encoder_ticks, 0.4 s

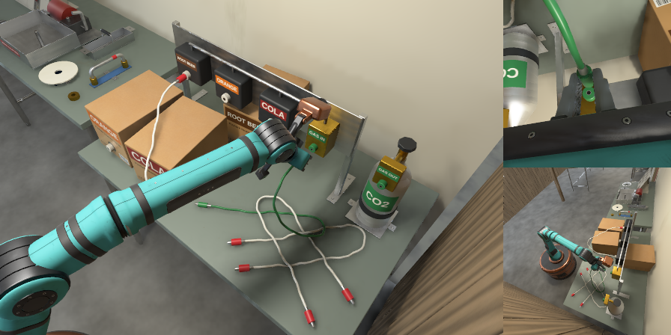R joints 11 23 69 12 54 -20, 999 -137 1023, 59 6 -81, -10 99 0, 17. Base. Camera 434 -511 1800, 45 44 -78, 71 -70 1
2168,2305,2830,2183,2661,1817,17,0,0,2048

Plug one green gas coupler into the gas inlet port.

2168,2331,2786,2171,2695,1832,0,0,0,2048
